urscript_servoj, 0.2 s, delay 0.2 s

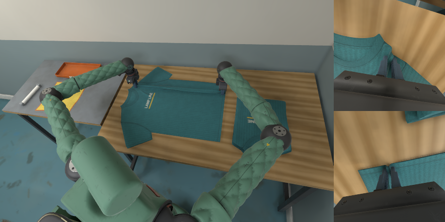R joints 85 19 -89 71 86 -87 -57, 937 -6 14, 0 0 -100, -95 -32 0, 10. L joints 93 73 -100 98 89 -82 -47, 734 585 14, 0 0 -100, 95 32 0, 12. Torso joints 548. Base. Camera 71 -327 1078, 43 43 -80, 54 -83 -16
servoj([1.4873, 0.3254, -1.5604, 1.2358, 1.4929, -1.5230, -0.9873]) # right
rq_move(232) # right
servoj([1.6146, 1.2828, -1.7491, 1.7065, 1.5582, -1.4254, -0.8198]) # left
rq_move(227) # left
set_torso([0.548])
set_base([0.000, 0.000, 0.0000])

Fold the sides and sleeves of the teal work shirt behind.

servoj([1.4844, 0.3260, -1.5618, 1.2366, 1.4913, -1.5215, -0.9868]) # right
rq_move(244) # right
servoj([1.6110, 1.2830, -1.7497, 1.7061, 1.5574, -1.4220, -0.8204]) # left
rq_move(241) # left
set_base([0.000, 0.000, -0.0004])
